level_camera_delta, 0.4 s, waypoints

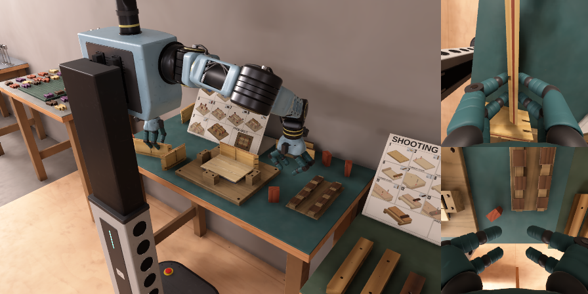R 201 631 948, 0 100 0, 76 0 -65, 32, tips 19 -24 109, 19 24 110, -19 24 109, -19 -25 109. L -307 720 1329, 0 100 0, 40 0 92, 8, tips 19 10 131, 19 -14 131, -19 -13 131, -19 11 131. Base. Camera 781, -2 49 87, 100 4 0

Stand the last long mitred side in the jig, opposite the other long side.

R500500500500500500501t500500500i500500500m500500500r500500500 L527457491500460500492t500485492i500523489m500522489r500479489 B500500500
